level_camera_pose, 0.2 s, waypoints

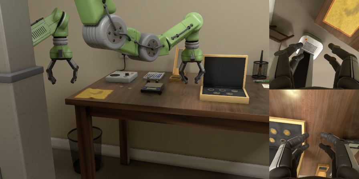R 256 274 1107, 6 99 13, -99 4 15, 29, tips 18 -21 147, 18 24 147, -18 22 147, -18 -24 147. L -314 251 1045, -2 100 -2, 98 2 22, 70, tips 18 47 147, 18 -39 147, -18 -39 147, -18 39 147. Camera 1113, 0 28 96, 100 2 0
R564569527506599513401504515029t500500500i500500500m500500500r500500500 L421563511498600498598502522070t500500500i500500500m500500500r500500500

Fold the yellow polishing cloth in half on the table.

R552570527502599511400503492024t500501500i500497500m500499500r500503500 L422564514498600498594502535051t500491500i500512500m500512500r500488500
